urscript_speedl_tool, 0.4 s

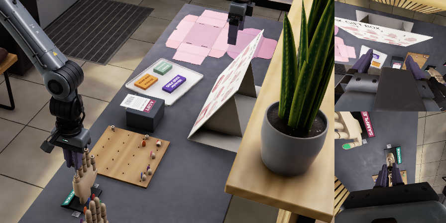R -233 963 943, 0 100 0, -94 0 35, 14. L 253 786 1385, 0 100 0, -35 0 -94, 94. Base. Camera 1163, 2 63 77, 100 -3 0

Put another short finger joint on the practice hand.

speedl(in_tool([0.002, -0.002, 0.023, 0.00, 0.00, 0.00]), a=5) # right
rq_move(255) # right
speedl(in_tool([0.000, 0.000, 0.000, 0.00, 0.00, 0.00]), a=5) # left
rq_move(0) # left
set_base([0.000, 0.000, 0.000])
